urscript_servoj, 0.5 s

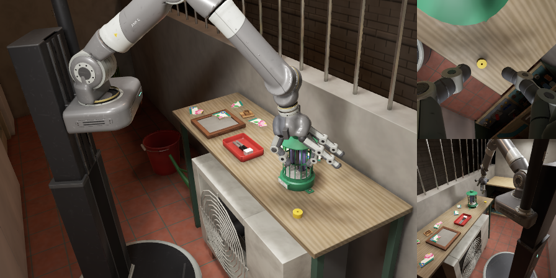R joints 9 48 -7 92 4 38 -11, 688 -142 181, 17 0 -99, 91 -39 15, 47, tips 0 -36 176, 30 124 157, 0 34 178, -30 124 157. Torso joints 906. Base. Camera 517 -1191 883, -8 86 -50, 99 4 -10
servoj([0.1512, 0.8322, -0.1229, 1.5994, 0.0756, 0.6555, -0.1962])
rq_move(176)
set_thumb([0.000, -0.036, 0.176])
set_index([0.030, 0.124, 0.157])
set_middle([0.000, 0.034, 0.178])
set_ring([-0.030, 0.124, 0.157])
set_torso([0.906])
set_base([0.000, 0.000, 0.0000])

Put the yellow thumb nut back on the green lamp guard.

servoj([0.3017, 1.1036, 0.0063, 1.3377, -0.2083, 0.7984, -0.7988])
set_ring([-0.030, 0.125, 0.157])
set_base([0.000, 0.000, -0.0002])
